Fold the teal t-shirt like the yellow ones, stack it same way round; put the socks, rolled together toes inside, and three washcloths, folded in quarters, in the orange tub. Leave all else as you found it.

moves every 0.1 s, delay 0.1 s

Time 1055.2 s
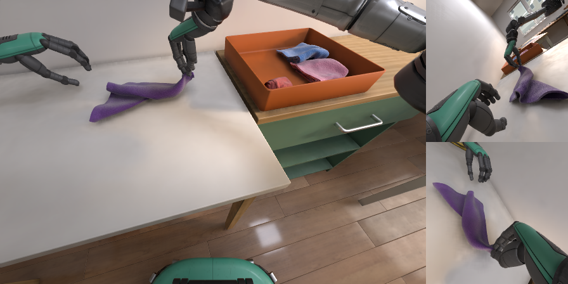C554 R481554358495600503420494559000t515540624i516557625m504552626r487548622l473550609e570516293 L411552352546584528428554456041t515481624i521426625m504426625r488425621l472423609e377524249 E500532

L504495499497494503500t501497500i500501500m500501500
L505493498496492504500t501490499i500504500m500502500r500502500
L506493498496491504500t500499500i499500500m500501500
L507494498496491504500t500494499i500504500m500503500
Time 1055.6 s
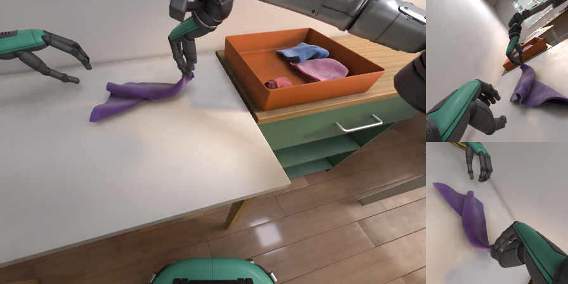C554 R481554358495600503420495559000t515540624i516557625m504552626r487548622l473550609e570517292 L412551352541587528430550449036t515478624i521427625m504427625r488427621l472425609e376523246 E500532

L508494498495490505500t500504500i500499500m500500501
L509494497495489505500m500499500
L510493497495488505500t500504501
L510494497494488506500
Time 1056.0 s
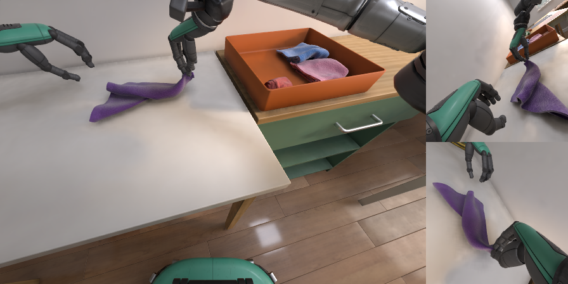C554 R481554358495600503420495559000t515540624i516557625m504552626r487548622l473550609e570517292 L415549351529592527437539434035t515478624i521428625m504428626r488427621l472425609e375521242 E500532

L511495498494487506500
L511497498493487505500
L511497498493486505500
L512499498493485504500
